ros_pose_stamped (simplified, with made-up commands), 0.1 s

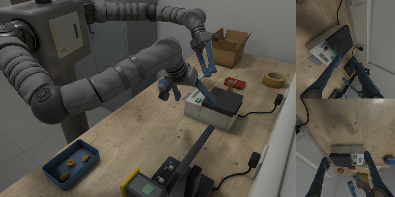R 680 -85 174, 34 41 -85, -93 28 -24, 124. L 710 93 201, 43 -59 -68, 40 -56 73, 33. Camera 733 -728 617, -28 77 -58, 94 33 -1
right_pose: {position: {x: 0.6797, y: -0.0849, z: 0.1740}, orientation: {x: -0.597, y: 0.752, z: 0.055, w: 0.272}}
right_gripper: {position: 0.1237}
left_pose: {position: {x: 0.7103, y: 0.0931, z: 0.2012}, orientation: {x: 0.874, y: 0.279, z: 0.123, w: 0.378}}
left_gripper: {position: 0.0327}

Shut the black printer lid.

right_pose: {position: {x: 0.6797, y: -0.0849, z: 0.1740}, orientation: {x: -0.597, y: 0.753, z: 0.054, w: 0.272}}
left_pose: {position: {x: 0.6830, y: 0.1312, z: 0.2532}, orientation: {x: 0.876, y: 0.277, z: 0.118, w: 0.378}}
left_gripper: {position: 0.0727}
